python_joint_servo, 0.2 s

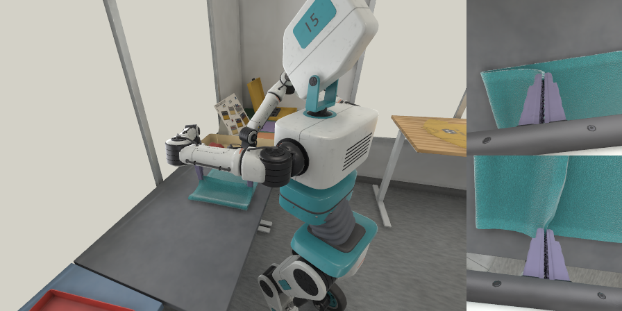R joints 119 -10 -124 100 -62 53 60, 343 58 65, 3 -4 -100, 52 -85 5, 3. L joints 91 31 -101 72 96 -78 71, 569 199 64, 2 -4 -100, 52 -85 5, 3. Torso joints 323. Base. Camera -271 631 676, 69 -54 -47, -64 -77 -6
right.servo_j([2.082, -0.181, -2.163, 1.737, -1.090, 0.930, 1.045])
right.gripper.move(0.003)
left.servo_j([1.596, 0.549, -1.763, 1.259, 1.667, -1.363, 1.245])
left.gripper.move(0.003)
torso.move(0.323)
base.move(0.000, 0.000, 0.000)

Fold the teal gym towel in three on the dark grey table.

right.servo_j([2.017, -0.164, -2.182, 1.732, -1.173, 0.944, 1.070])
right.gripper.move(0.000)
left.servo_j([1.558, 0.507, -1.767, 1.207, 1.654, -1.321, 1.239])
left.gripper.move(0.000)
torso.move(0.324)
